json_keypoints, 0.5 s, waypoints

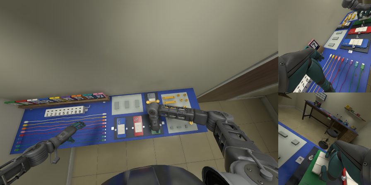R 218 -148 39, -1 -7 -100, -100 3 1, 18, tips 16 24 107, 17 68 108, 6 45 63, -10 43 56. L 252 414 155, 0 0 -100, -82 57 0, 96, tips 15 12 123, 21 -106 124, 4 -106 125, -13 -107 122. Base. Head -9 69. Camera 215 -9 864, 36 -5 -93, -15 -99 0
{"right": {"points": [219.2, -139.6, 158.4, 236.9, -148.5, 38.5, 199.2, -147.3, 38.8], "thumb": [16.0, 23.7, 107.1], "index": [17.4, 67.8, 108.2], "middle": [6.1, 45.0, 62.8], "ring": [-9.8, 42.5, 55.8]}, "left": {"points": [252.5, 414.4, 275.3, 204.3, 447.0, 155.4, 299.8, 381.1, 155.2], "thumb": [15.0, 12.0, 123.1], "index": [21.1, -105.7, 124.2], "middle": [4.0, -106.2, 125.3], "ring": [-12.5, -106.9, 121.5]}, "base": [0.0, 0.0, 0.000], "head": [-0.151, 1.199]}

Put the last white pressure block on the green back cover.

{"right": {"points": [221.1, -120.9, 138.2, 229.5, -148.1, 21.1, 206.7, -147.4, 21.6], "thumb": [15.2, 26.6, 105.1], "index": [18.4, 61.1, 105.3], "middle": [6.1, 44.6, 63.1], "ring": [-9.8, 42.6, 55.7]}, "left": {"points": [252.6, 414.6, 275.4, 204.4, 447.1, 155.5, 299.9, 381.3, 155.4]}, "head": [-0.153, 1.199]}
